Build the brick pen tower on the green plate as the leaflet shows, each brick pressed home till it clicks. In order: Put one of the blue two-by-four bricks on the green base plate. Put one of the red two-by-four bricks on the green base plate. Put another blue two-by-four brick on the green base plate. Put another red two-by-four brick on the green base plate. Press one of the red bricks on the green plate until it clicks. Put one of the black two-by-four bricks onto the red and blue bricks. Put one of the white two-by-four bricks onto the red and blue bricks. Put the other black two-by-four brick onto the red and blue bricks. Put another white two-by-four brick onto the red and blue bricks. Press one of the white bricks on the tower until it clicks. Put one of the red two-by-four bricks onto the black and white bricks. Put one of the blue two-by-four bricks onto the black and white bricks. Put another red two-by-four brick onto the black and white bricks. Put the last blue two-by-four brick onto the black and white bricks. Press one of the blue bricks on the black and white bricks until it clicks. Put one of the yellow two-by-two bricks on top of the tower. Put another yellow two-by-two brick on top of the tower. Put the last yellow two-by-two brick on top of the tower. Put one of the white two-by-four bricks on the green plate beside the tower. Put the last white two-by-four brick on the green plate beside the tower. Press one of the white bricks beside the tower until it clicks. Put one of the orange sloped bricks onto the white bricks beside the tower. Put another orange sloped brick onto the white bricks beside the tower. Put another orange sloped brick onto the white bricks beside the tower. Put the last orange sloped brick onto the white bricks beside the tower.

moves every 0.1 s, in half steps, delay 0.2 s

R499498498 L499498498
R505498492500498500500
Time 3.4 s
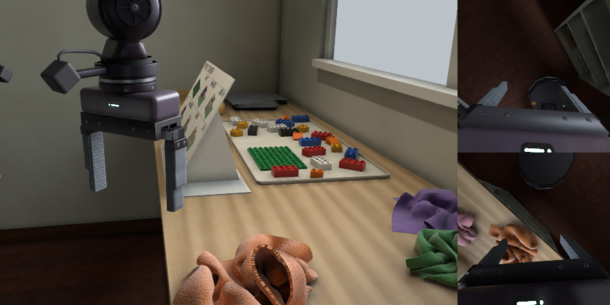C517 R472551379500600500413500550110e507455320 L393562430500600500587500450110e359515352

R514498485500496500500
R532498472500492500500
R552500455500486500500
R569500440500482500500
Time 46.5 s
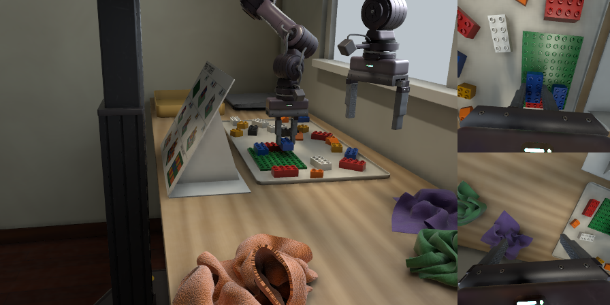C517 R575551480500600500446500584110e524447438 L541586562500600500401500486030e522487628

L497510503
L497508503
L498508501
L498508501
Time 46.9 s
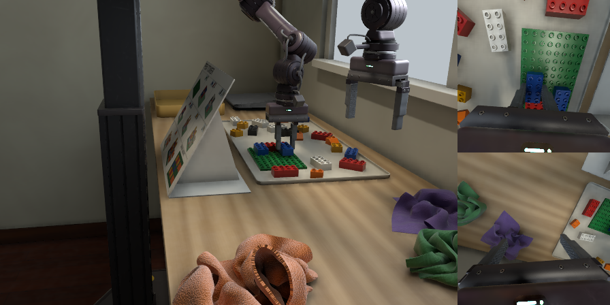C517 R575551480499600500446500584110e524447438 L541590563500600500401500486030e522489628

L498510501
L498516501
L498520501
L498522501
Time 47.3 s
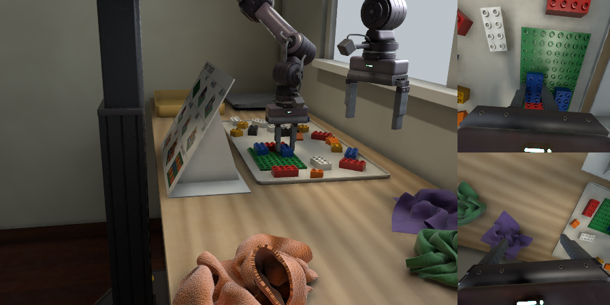C517 R575551480500600500446500584110e524447438 L541591563500600500401500486030e521489627

hold
hold
hold
hold
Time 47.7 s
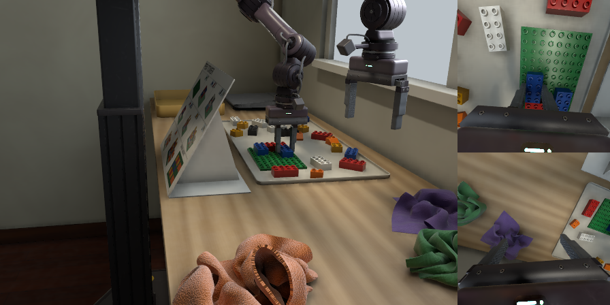C517 R575551480500600500446500584110e525447438 L541592563500600500401500486030e521489627

hold
L498510501
L498502501500500500510
L498500501
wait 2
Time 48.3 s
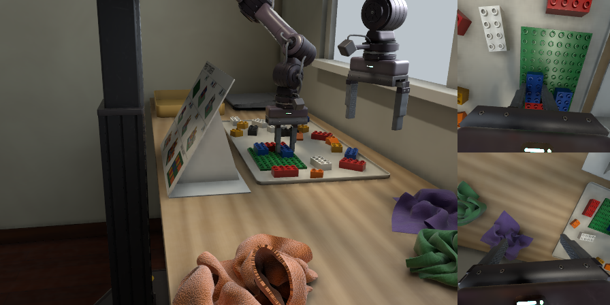C517 R575551480499600500446499584110e525447438 L541592563500600500401500486030e521489627

L498498501
hold
hold
L499486502
L501472504
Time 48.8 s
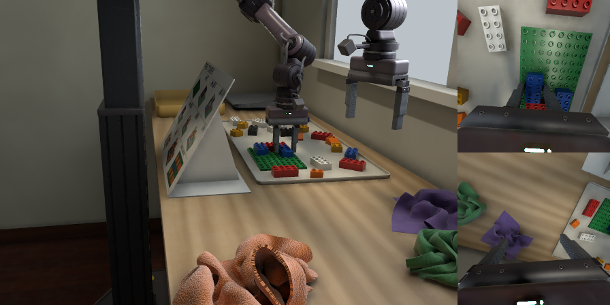C517 R575551480500600500446500584110e524447438 L541592563500600500401500486040e521489627

L510460517498492499500
L519456536500482500505
L535466562500470500500
L546482579500460500500
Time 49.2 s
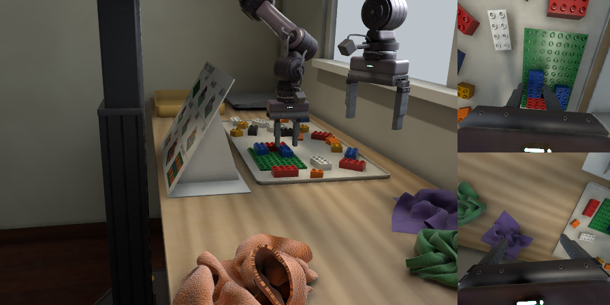C517 R575551480499600500446499584110e524447438 L542586564500600500401500484040e522488630

L553494587500454500500
L554502588500454500500e492484537
L554506590500456500500
L554508588500456500500
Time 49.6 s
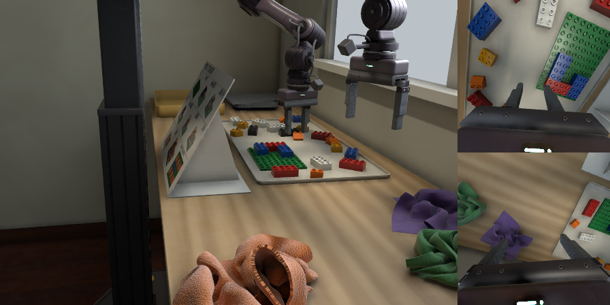C517 R575551480499600500446500584110e524447438 L552582580500600500410500456045e520484641

L554510588500454500500
L551508585501456498500
L544506574501464498500
L535506560500470500500
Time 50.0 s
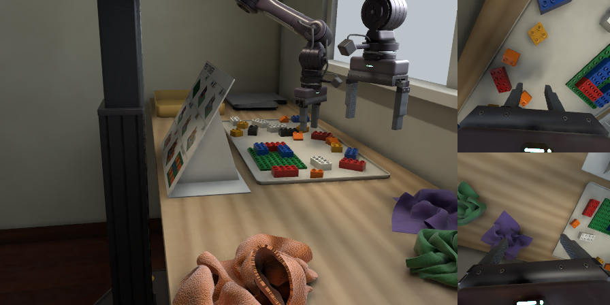C517 R575551480500600500446500584110e524447438 L565584600499600500431500428045e518482647

L524502540500478500500
L514500525501488498500
L505500512
hold
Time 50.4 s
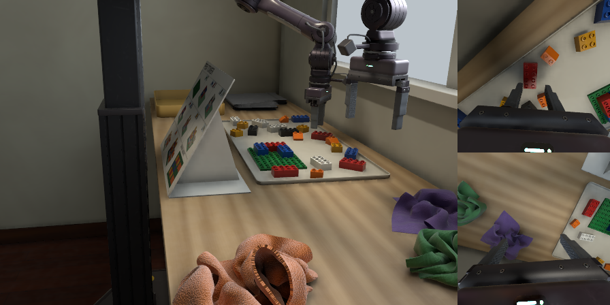C517 R575551480500600500446500584110e524447438 L573585613499600500448500414045e517482648

L498498501500500500500
L498498501
hold
hold
L498508501
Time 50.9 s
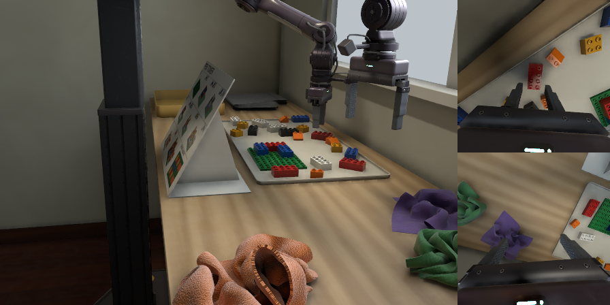C517 R575551480500600500446500584110e524447438 L575585615500600500452500413045e517482648

L498518501
L496526501
L498530499
L498526501
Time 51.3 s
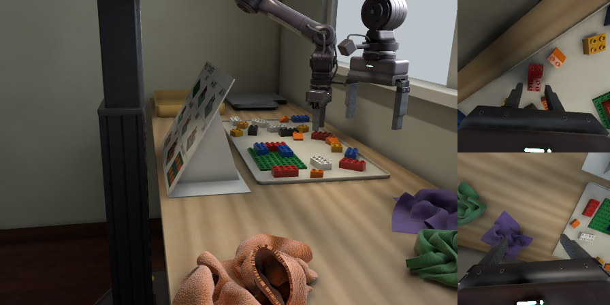C517 R575551480500600500446500584110e524447438 L575588615500600500451500413045e518482647

L498516501
L498506501
hold
hold
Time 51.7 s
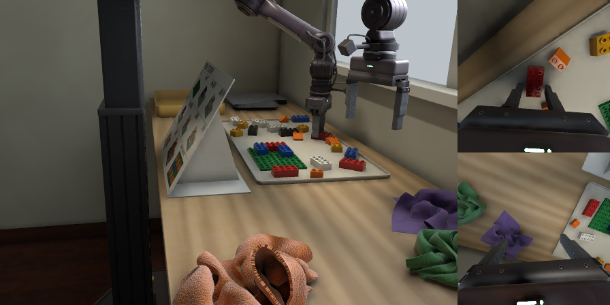C517 R575551480499600500446500584110e524447438 L575593614500600500451500413045e518485644

L497498503500500500460
L498498501500500500460
L498498501500500500460
hold
L498498501500500500463
hold
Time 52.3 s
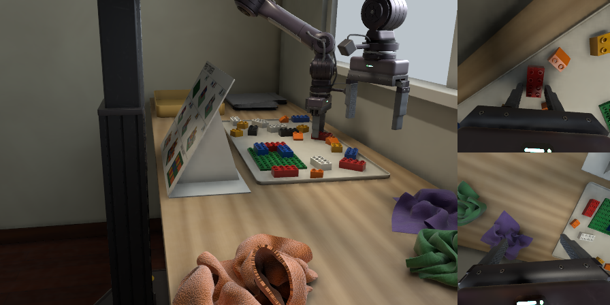C517 R575551480499600500446500584110e524447438 L575593615500600500451500413037e518485644

hold
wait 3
L496486501
L494472498498504499500
L484462483498524499500
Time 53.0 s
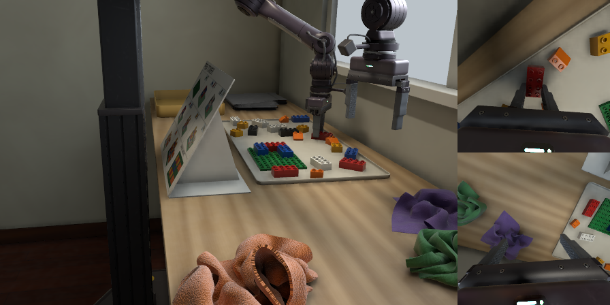C517 R575551480499600500446500584110e524447438 L575593615500600500451500413030e518485644

L471458463500546500500e505478518
L462466450502562501500e510478509
L457476445500572500500e510484501
L454486442500574500500e512490493
